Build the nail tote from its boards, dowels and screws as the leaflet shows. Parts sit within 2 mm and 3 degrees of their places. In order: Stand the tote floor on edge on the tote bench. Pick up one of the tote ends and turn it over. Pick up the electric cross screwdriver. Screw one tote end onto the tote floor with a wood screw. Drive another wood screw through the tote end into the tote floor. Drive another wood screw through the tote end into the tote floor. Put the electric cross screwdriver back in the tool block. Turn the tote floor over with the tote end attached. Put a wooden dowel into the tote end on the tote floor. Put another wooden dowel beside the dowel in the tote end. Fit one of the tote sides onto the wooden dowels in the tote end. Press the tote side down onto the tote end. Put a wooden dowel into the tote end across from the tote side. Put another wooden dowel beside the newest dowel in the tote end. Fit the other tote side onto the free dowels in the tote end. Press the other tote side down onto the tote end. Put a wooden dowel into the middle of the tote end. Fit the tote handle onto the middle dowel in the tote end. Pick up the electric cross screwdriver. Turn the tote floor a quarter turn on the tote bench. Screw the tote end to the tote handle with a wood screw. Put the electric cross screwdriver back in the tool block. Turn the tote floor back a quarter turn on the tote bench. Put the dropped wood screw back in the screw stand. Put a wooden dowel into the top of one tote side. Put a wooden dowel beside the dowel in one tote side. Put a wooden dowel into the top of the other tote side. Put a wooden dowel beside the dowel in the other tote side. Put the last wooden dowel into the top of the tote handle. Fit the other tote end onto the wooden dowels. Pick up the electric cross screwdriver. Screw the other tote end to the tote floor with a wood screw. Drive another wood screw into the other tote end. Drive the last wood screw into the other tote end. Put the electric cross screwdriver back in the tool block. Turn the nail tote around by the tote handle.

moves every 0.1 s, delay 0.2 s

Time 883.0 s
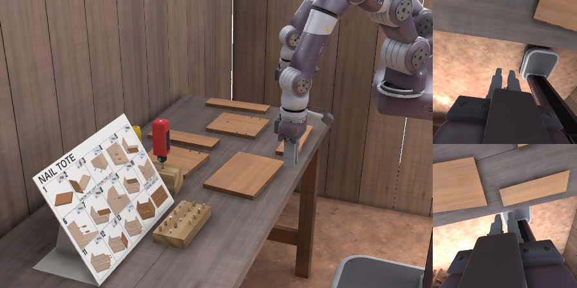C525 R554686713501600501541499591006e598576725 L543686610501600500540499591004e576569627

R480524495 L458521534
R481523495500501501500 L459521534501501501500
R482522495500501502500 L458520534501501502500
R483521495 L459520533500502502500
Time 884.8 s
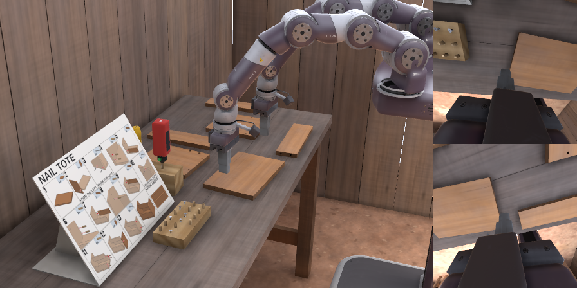C525 R537707708500600500544500590000e587602722 L503707640500600500545500589000e552599645

R502499501
hold
R501503501 L501503500
R501514500 L502513500
R502525499 L502525500
R501533498499500500500 L502533501
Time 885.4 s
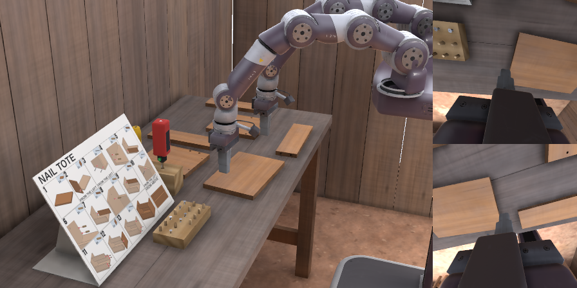C525 R537708708500600500544500590000e587604721 L503708640500600500545500589000e552601645

R501534498 L502535501
R501530498 L502530502
R500523497 L503522503
R499516497 L504515504
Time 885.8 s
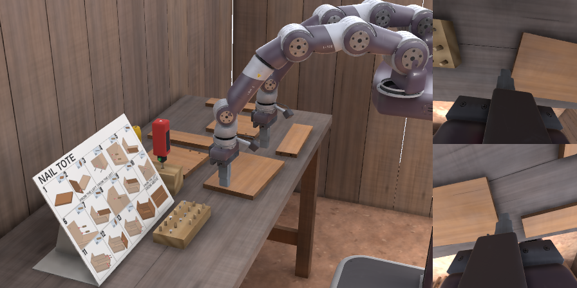C525 R537721707500600500544500590000e585616721 L504722640501600500545500589000e550613645

R499510496 L504510505
R498504494 L504504507
R497500494 L505500508
R498499495 L504498507
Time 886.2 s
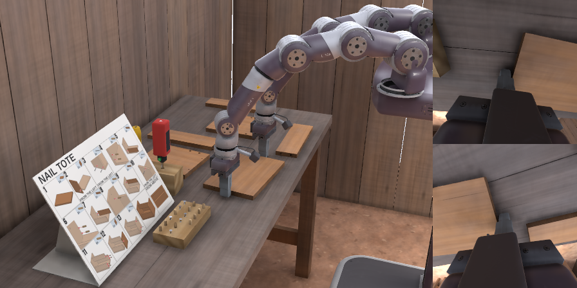C525 R537728706500600500544500590000e586623720 L505728642500600500545500590000e550617646

R498499495 L504498506
L504499506
L505499506
hold
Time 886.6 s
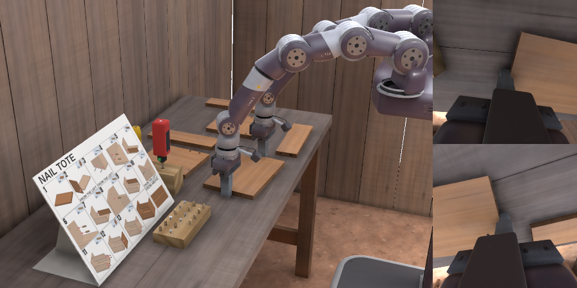C525 R536728705501600501544499590000e586624719 L505728643499600499544501590000e550617647

hold
R497493494 L505494507
R499488492 L507488507
R506480489498501502500 L515482505502501499500
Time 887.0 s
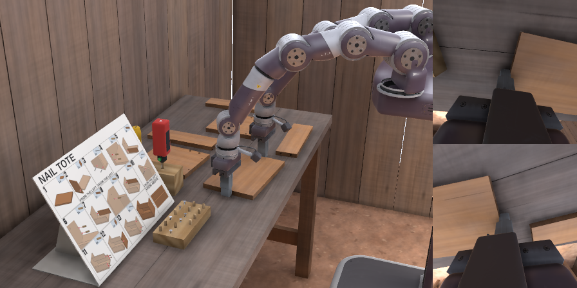C525 R536728705501600501545498590000e586624719 L505728643499600499545502589000e550616648

R517476486498502502500 L525481502502502499500
R529480482498503502500 L534486499502503499500
R537487479498503502500 L541493497502503498500
R540493477497503502500 L544498496502504498500
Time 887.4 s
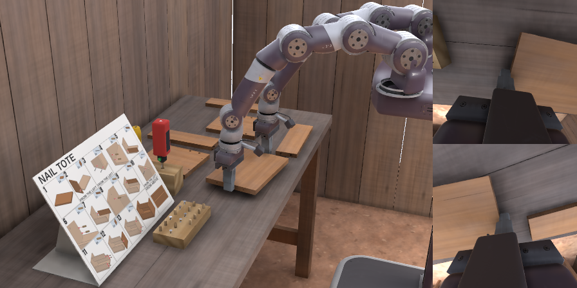C525 R542723703501600502547498588000e587612716 L509721642498600498547502588000e552605646

R540494477497503502500 L545500495501504498500
R539495478497504502500 L545501495501503497500
R537497478498504502500 L544502495502503497500
R525503482498502502500 L534508498502502497500
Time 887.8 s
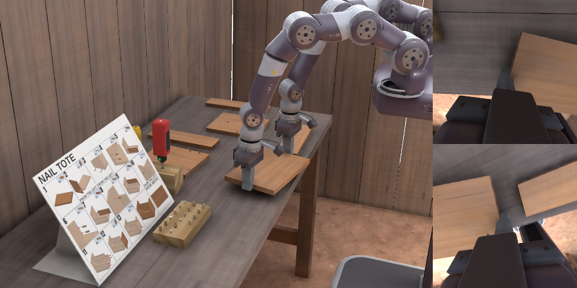C525 R561722697501600502551497586000e593602709 L524721638497600498552503585000e556598643

R511508487 L523513501501501497500
R500508491 L514513504
R495506493 L509510505
R494503493 L509508505
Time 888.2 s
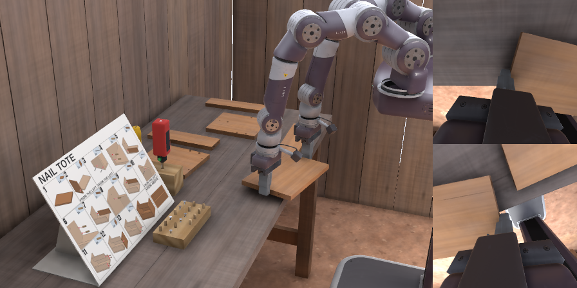C525 R573725693502600502554497584000e595604705 L534724636498600499554502584000e556600641

R494502493 L509507505
R494500493 L508505505
R493500493 L508504505
hold
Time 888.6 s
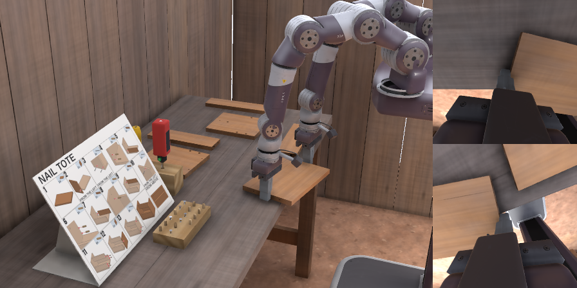C525 R573728693502600502554497584000e595606705 L534727636498600499554502584000e556603640

hold
R497500497 L505500502
R500500501 L502500498
R504498506498500502500 L498498495
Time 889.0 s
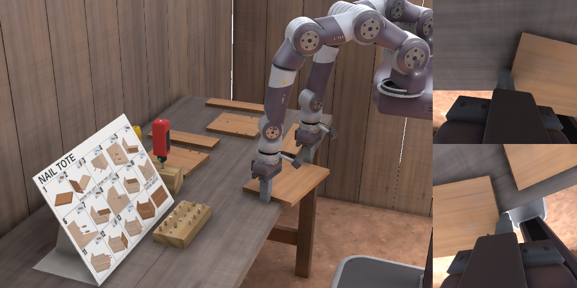C525 R573728693502600502554497584000e595606705 L534728636498600499554502584000e556603640

R507496509 L495496493
R507492507 L496492495
R504490504 L499489498
R502492502 L501491500
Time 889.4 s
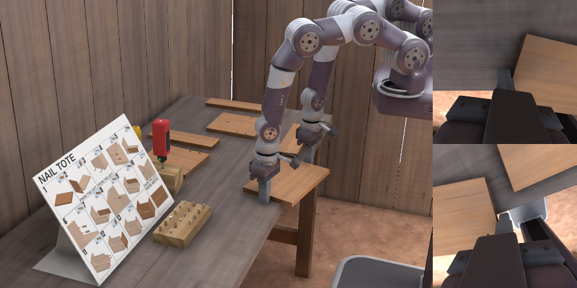C525 R574727695500600500554500584000e595603707 L533728633500600500554500584000e556603638

hold
R501499500
hold
hold
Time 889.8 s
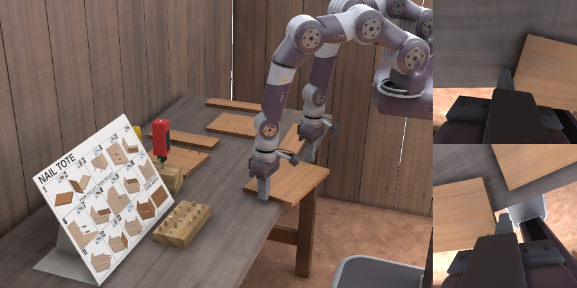C525 R575725696500600500554500584000e595601707 L532725633500600500554500584000e556601638

hold
L502498501
L502498501
hold
hold
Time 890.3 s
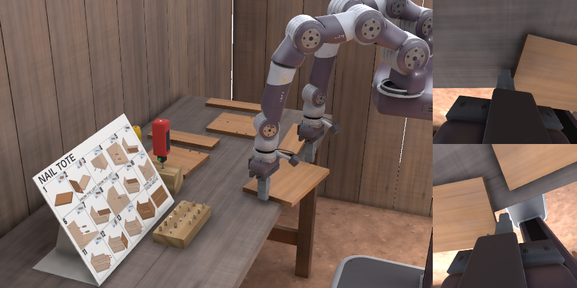C525 R575725696500600500554500584000e595601707 L533725633500600500554500584000e556601639

R502497501 L503492500500500501500
R502495501 L505484499499500503510
R502494502 L511477496498499509507
R503493502 L517474493497497514509
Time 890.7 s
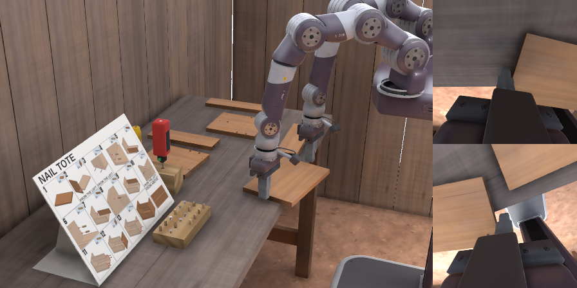C525 R575724696500600500554500584000e596600707 L533722633498600499554501584003e557598639

R505493504 L525478490499493519500
R507492505 L532485490502490520512
R508492507 L535493499509488517500
R509492508 L534499508516486512504
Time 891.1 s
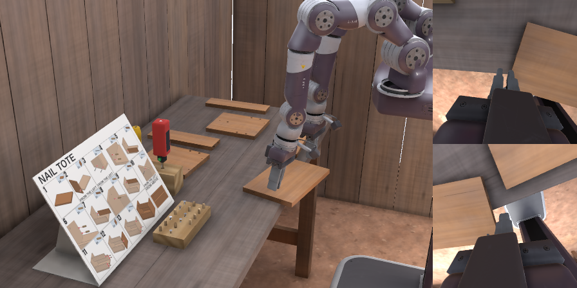C525 R576721697500600500554500584000e596598708 L543713630474597497544515588018e565588634

R510493510 L529504515521486507500
R511493512 L525505518524486505503
R513495513 L520504518524486504500
R517497515 L516502516525486503504
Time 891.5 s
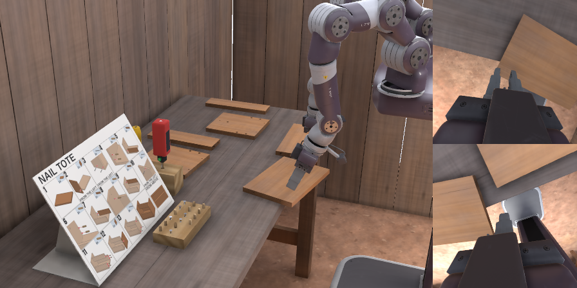C525 R580718701500600500554500584000e597594710 L555714635460590515524494597025e570593622

R517497516 L511500512525486504500
R517496516 L508499509525486504504
R517497516 L506499505524485505500
R517497516 L503498502524485505504
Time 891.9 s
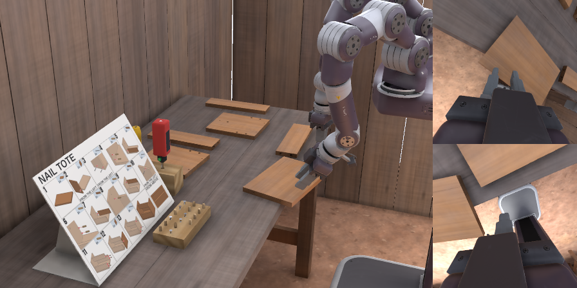C525 R586717708500600500554500584000e598591713 L559714641450578536505460592033e575602608

R517498517 L502497499524486506500
R517498516 L502497496525487507506
R517498515 L503498493525488508500
R516497515 L504500491525489508505
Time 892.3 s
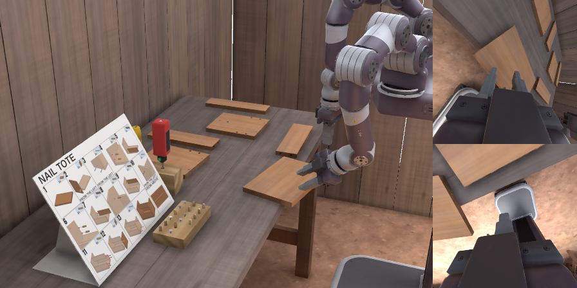C525 R593716714500600500554500584000e598589717 L560713641435558549492431572043e585614595

R514498514 L508504491525491508500
R513498513 L513509493526493508500
R513498512 L519515498526495507500
R511498511 L525521506526496506500
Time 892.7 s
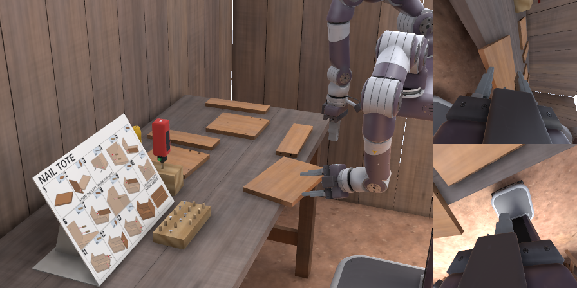C525 R599715720500600500554500584000e598588721 L563715637422529555494409540048e601632585

R509499509e490501502 L524523516523496504500e526537502
R506499507 L520522523520496503503e530553517
R505500506 L510516522514496502500e519538518
R504500505 L503508517507497500500e506522513
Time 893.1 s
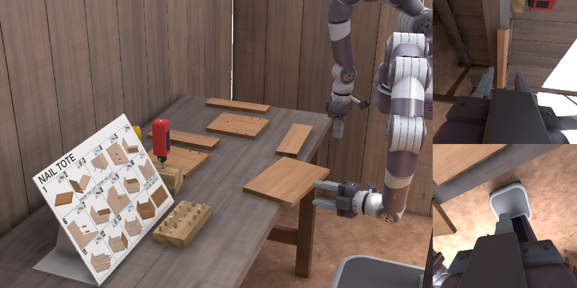C525 R602715724500600500554500584000e596588723 L572724642418504556500400507050e616656588

R503499503 L500502509502499499500e499505505
hold
R501500500
hold
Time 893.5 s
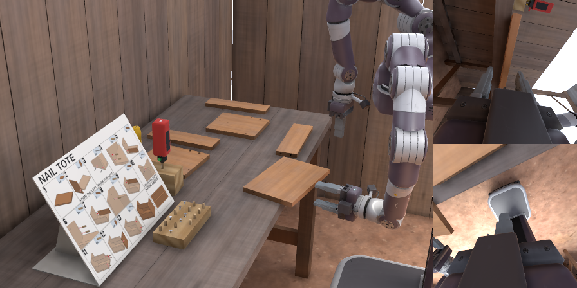C525 R603715725500600500554500584000e596588723 L572726646416500554500400500051e618661592

hold
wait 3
L499500500
hold
hold
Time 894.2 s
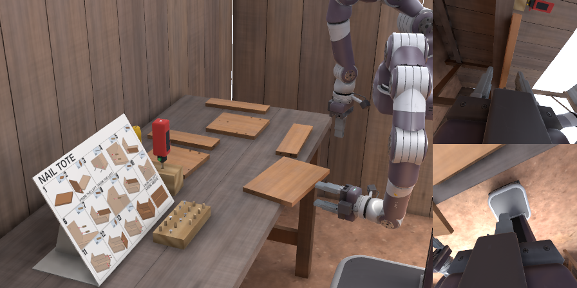C525 R603715725500600500554500584000e596588723 L572726646416500554500400500051e617661592

hold
L496498504
L490497508500500499500
L483496513501501499500
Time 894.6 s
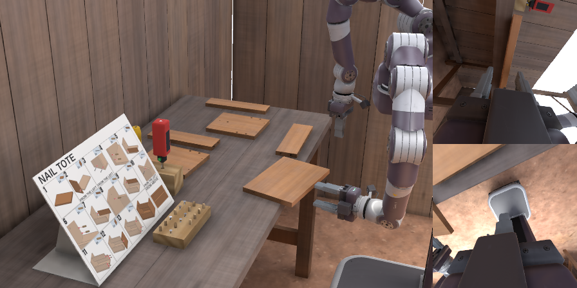C525 R603715725500600500554500584000e596588723 L572726646416500554500400500051e616661592

L478496515501501499500
L476497517
L476499517
L480499516
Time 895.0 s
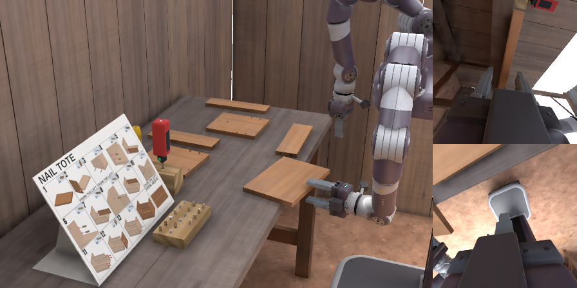C525 R603715725500600500554500584000e596588723 L564725651417501556498400499051e601660597

L484499513
L489499509
L494499505
L500499500500500500500
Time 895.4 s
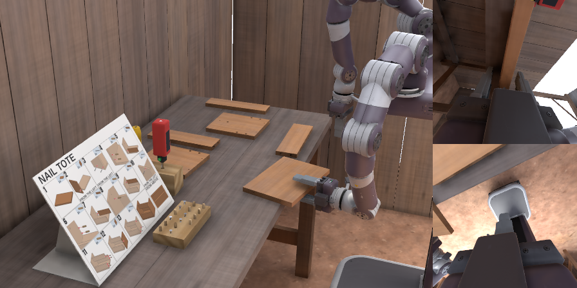C525 R603715725500600500554500584000e596588723 L556725657417502556498400499051e589660605

hold
hold
hold
hold
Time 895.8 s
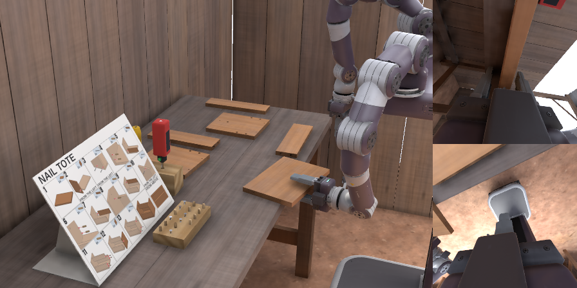C525 R603715725500600500554500584000e596588723 L556725657417502556497400499051e588660605

L501499501500500500460
L501499501500500500460
L501499501500500501461
hold
hold
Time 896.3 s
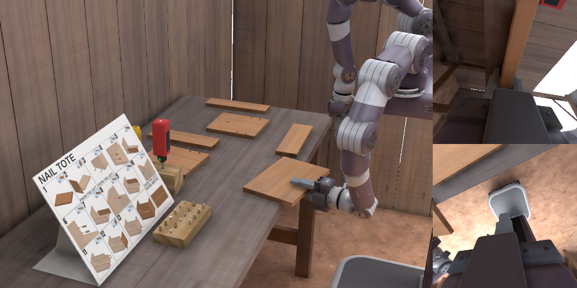C525 R603715725500600500554500584000e596588723 L556725657417502556498400499020e589661605

hold
hold
hold
R503499507 L501496500
R507499514 L501491500
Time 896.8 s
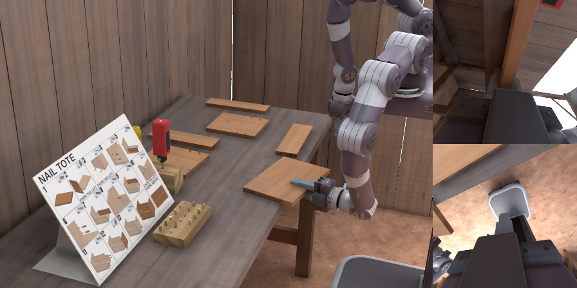C525 R603715725500600500554500584000e596588723 L556725657417501556499400499020e589661605

R512500527 L501482500
R516500538 L502475501
R520499547 L503468500
R521499551 L503466500
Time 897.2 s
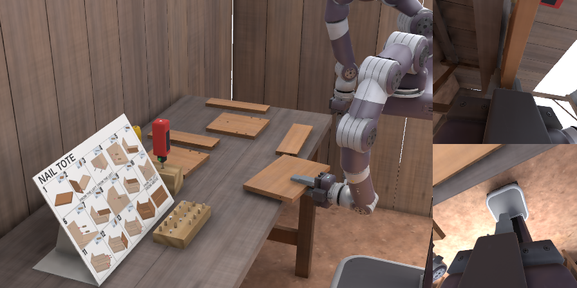C525 R607715735500600499554500584000e594589735 L556720657417503556497400501020e587655603

R521499549 L503466499
R519500544 L503469500
R515500532502500500500 L502476500
R510499521 L501484500
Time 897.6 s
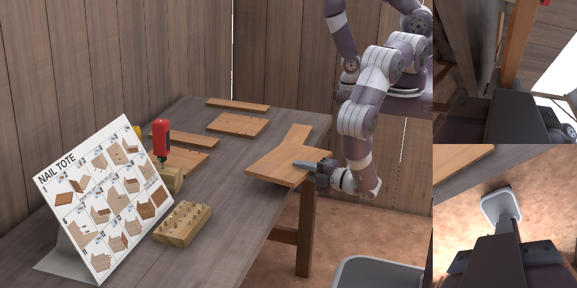C525 R614715754500600498554501584000e597590761 L557707657417503556497400500020e586644598

R505499510 L501492500501500501500
L501496500
hold
L501498500
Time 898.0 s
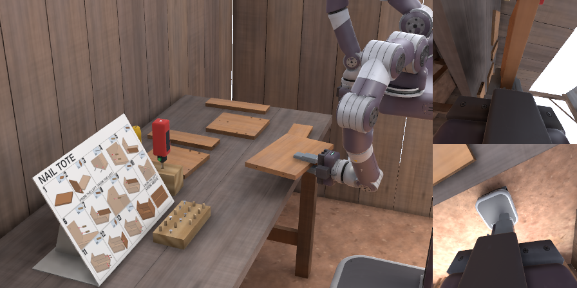C525 R617715760500600500554500584000e600590768 L557703657417502556497400500020e586641598

hold
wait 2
L502498500
hold
hold
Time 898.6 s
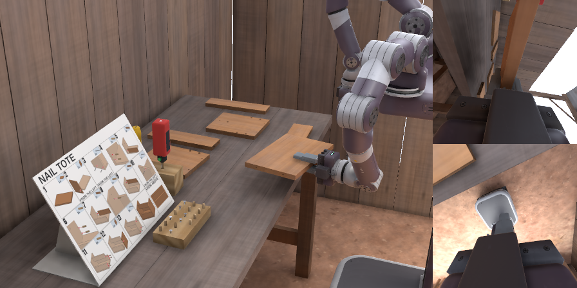C525 R617715760500600500554500584000e599590767 L557703656417502556497400500020e586641598

hold
B504500500
B515500501
B530501501
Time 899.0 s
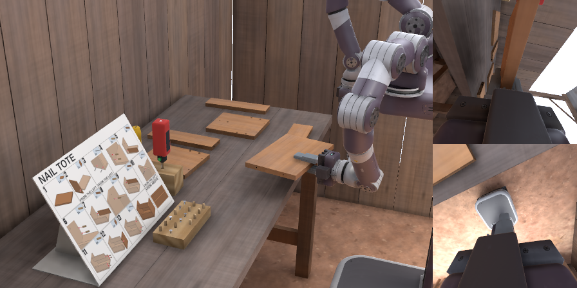C525 R617715760500600500554500584000e599590768 L557703656417502556497400500020e586641598

B544501502
B554501502
B558501502
B555501502
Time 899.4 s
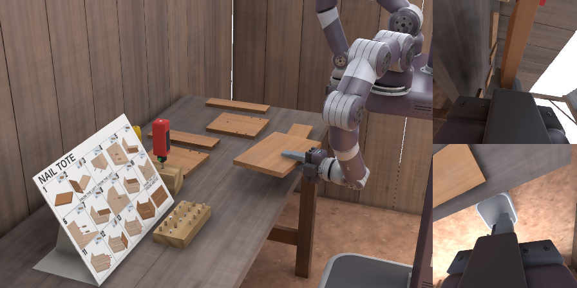C525 R601715765500600500554500584000e583590773 L541703661417502555497400500020e570641603

B546501502
B534501501
B518501500
L504497500502500501500
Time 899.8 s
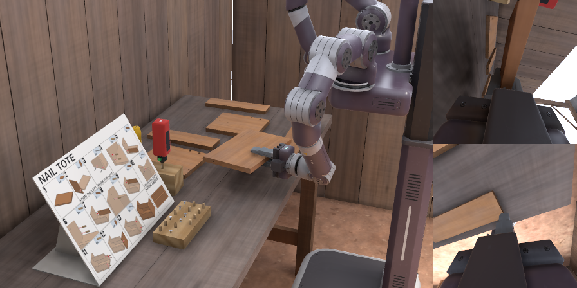C525 R581715772500600500553500585000e564590779 L522703668416503555497400500020e553641609

hold
hold
hold
hold
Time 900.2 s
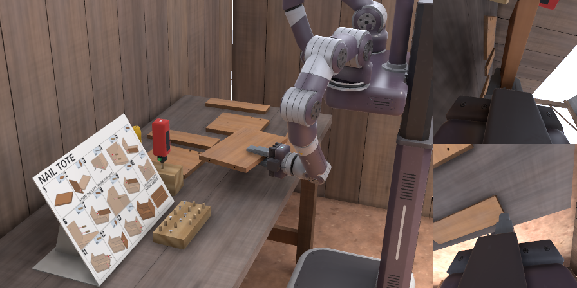C525 R581715772500600500553500585000e563590780 L522703668416502555497400499020e552641609

hold
hold
hold
L497494495498498500500
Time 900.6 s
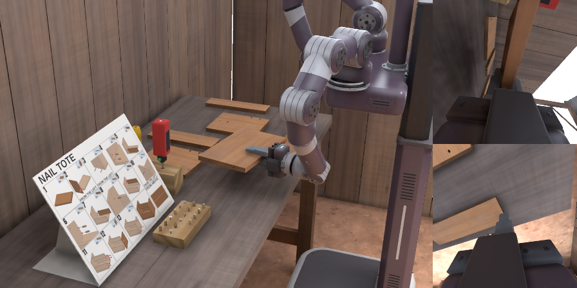C525 R580715772500600500553500585000e563590780 L521703668417502555497400499020e551641610

L489489489495495499500
L479481479490492498500
L472474473486488497500
L468470471482486496500
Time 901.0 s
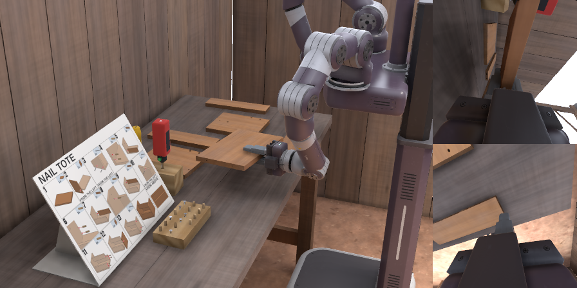C525 R580715772500600500553500585000e563590780 L517700663413509548494400508020e548633610

L468469475481485496500
L469470481480484496500
L473472489480483496500
L477474497480484495500
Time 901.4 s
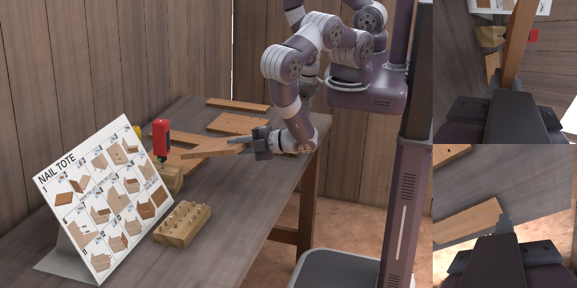C525 R580715772500600500553500585000e563590780 L503689652407528522480408533020e535610621

L481477504480484495500
L486479512479484496500
L490482518479484496500
L494484525480484496500
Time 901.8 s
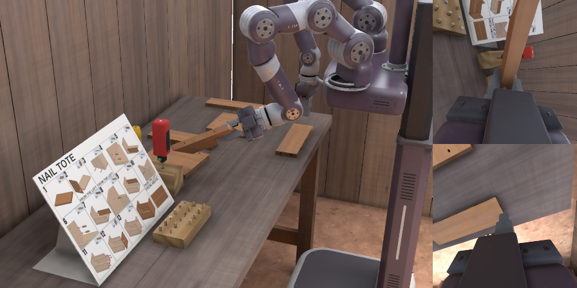C525 R580715772500600500553500585000e563590779 L495681651409539488460425553020e524593655

L499486530481484495500
L503489535480484495500
L506493539480484495500
L510497543481484495500
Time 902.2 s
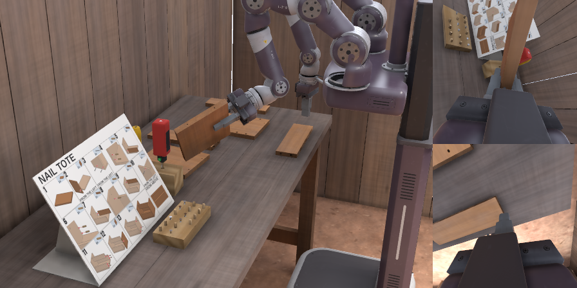C525 R580715772500600500553500585000e563590779 L493675662420538454440448561020e530585694

L513500544481484495500
L517503543481485494500
L519506541480485494500
L521509535480485494500
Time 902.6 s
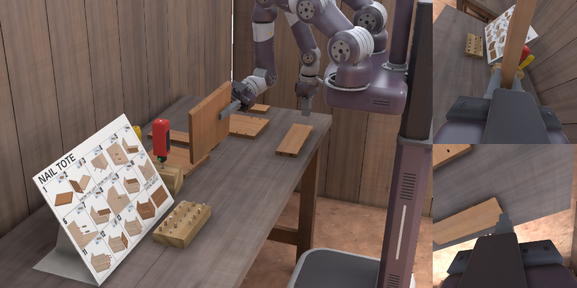C525 R580715772500600500553500585000e563590779 L498675679438526426422472556020e540591717

L523512528481485494500
L521515518483487495500
L518518510486490496500
L511521503491494498500
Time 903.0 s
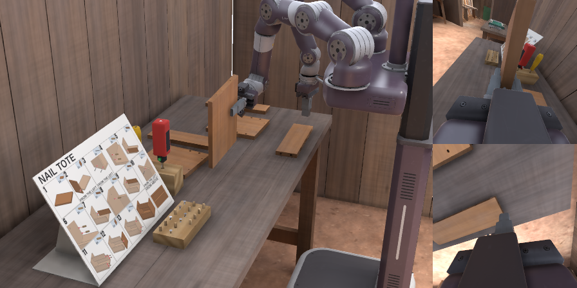C525 R580715772500600500553500585000e563590779 L507680691458508409409494541020e545609728

L505522500496497499500
L502517498
L501511499
L500508498
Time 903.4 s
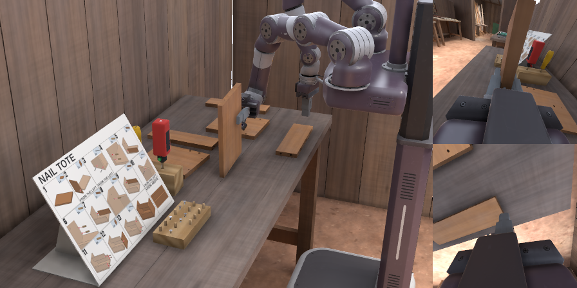C525 R580715772500600500553500585000e563590780 L510687693464500407407499536020e545622729

hold
hold
hold
hold
L500504497
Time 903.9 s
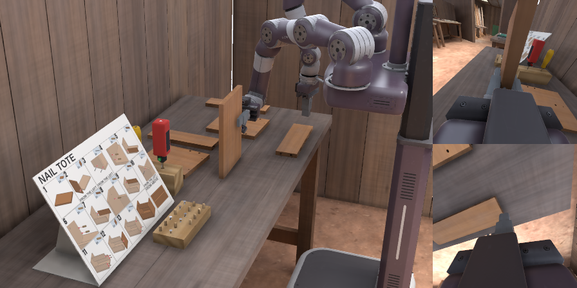C525 R580715773500600500553500585000e563590780 L510689693464499407407499536020e545624729

L499506497
L499507497
L499507497
L500507497
L500499498501500501500
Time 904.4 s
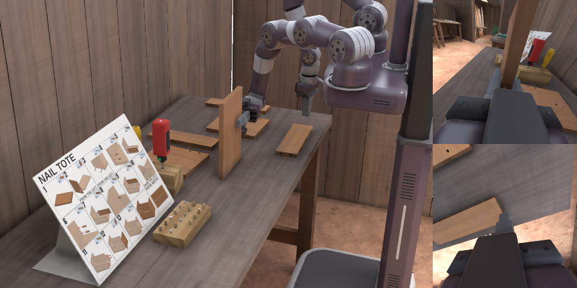C525 R580715773500600500553500585000e563590779 L510690693464499407407500536020e545626729

hold
hold
hold
hold
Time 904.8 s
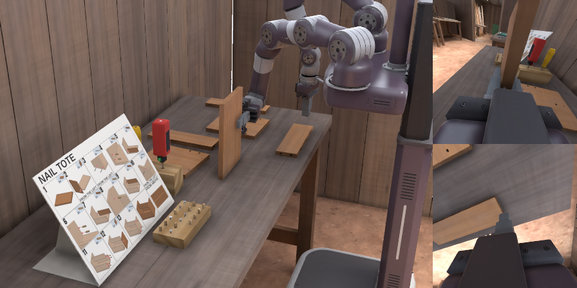C525 R580715772500600500553500585000e563590779 L510690693464500407407499536020e545625729

hold
L500499499499500498520
hold
L501500498
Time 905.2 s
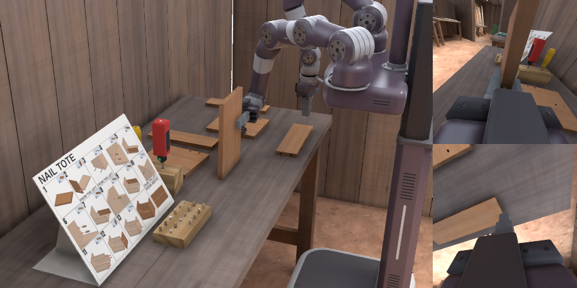C525 R580715772500600500553500585000e563590780 L510690693464500407407499536020e545625729

hold
L501499499501500500509
L501499500
L502499503500500500519
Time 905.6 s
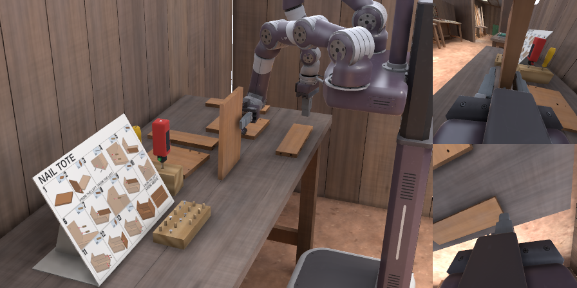C525 R580715772500600500553500585000e563590780 L510690692464500407407501536049e545625729

L504500508
L507500516500500500511
L511499524
L513499530
